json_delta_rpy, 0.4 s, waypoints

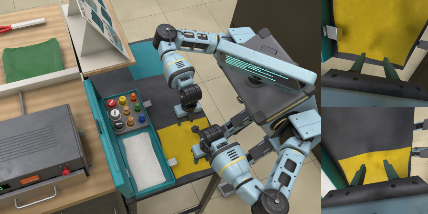R 400 -50 53, 0 0 -100, -100 1 0, 51. L 409 148 54, 1 0 -100, -100 3 -1, 51. Base. Camera 833 585 1278, -24 -51 -83, -93 37 5

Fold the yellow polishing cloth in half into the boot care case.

{"right": {"position": {"x": 0.6, "y": -0.3, "z": -38.6}, "rotation": {"roll": 0.0, "pitch": 0.0, "yaw": -0.8}}, "left": {"position": {"x": 1.3, "y": 0.7, "z": -40.5}, "rotation": {"roll": 0.1, "pitch": 0.1, "yaw": -1.0}}, "base": {"forward": 0.0, "left": -0.1, "turn_left": 0.0}}
